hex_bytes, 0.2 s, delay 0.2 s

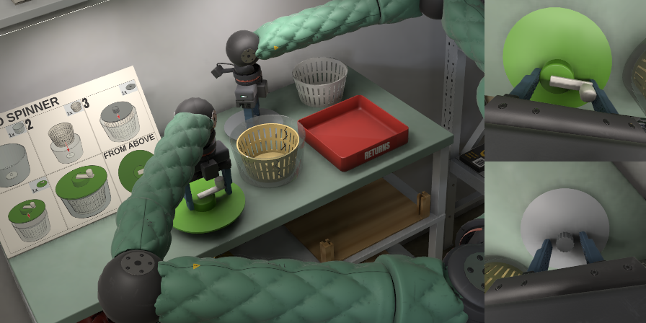R -92 1079 1623, 1 100 0, 22 0 98, 50. L -193 1056 1300, 0 100 0, 89 0 47, 84. Camera 1963, -7 60 80, 99 11 0

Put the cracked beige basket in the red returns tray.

8057FF67D8008008008A8800800800800800800544
